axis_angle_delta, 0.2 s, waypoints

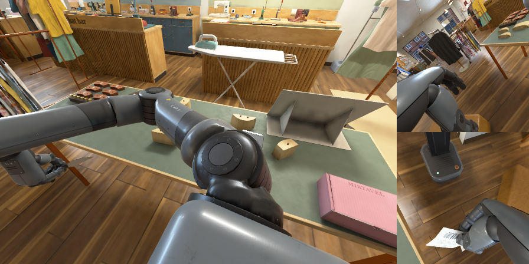R 579 -160 227, 34 -59 -74, -37 64 -68, 0, tips 17 41 123, 24 50 124, 6 50 123, -13 48 121. L 547 185 285, 21 -4 -98, -96 20 -21, 67, tips 17 -5 123, 27 -89 125, 6 -88 124, -16 -89 121. Base. Head -66 43. Camera 81 -76 629, 30 -67 -68, -92 -40 0

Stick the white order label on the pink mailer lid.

right position: 0.2 0.0 -0.1; rotation: 0.07 1.00 -0.01 0.1; thumb: 0.3 1.5 -0.6; index: -0.1 -1.0 -0.4; middle: 0.0 -0.6 -0.4; ring: 0.0 0.1 0.0
left position: 0.2 0.0 -0.1; rotation: 0.13 0.99 0.05 0.1; gripper: 6.7; thumb: 0.0 0.1 0.0; index: 0.0 0.0 0.0; middle: 0.0 0.0 0.0; ring: 0.0 0.0 0.0
base: -4.5 0.0 0.0
